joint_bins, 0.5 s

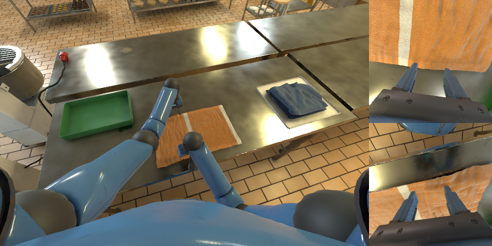R joints -34 -3 117 -1 -103 18, 388 -9 50, 18 10 -98, -28 96 5, 61. L joints -15 40 55 0 -95 31, 643 64 50, 0 1 -100, -27 96 1, 59. Torso joints 771. Base. Head 0 57. Camera 101 0 783, 54 0 -84, 0 -100 0

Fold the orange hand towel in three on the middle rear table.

130 137 110 130 118 127 165 129 128 119 130 138 127 159 128 128 128 128 128 128
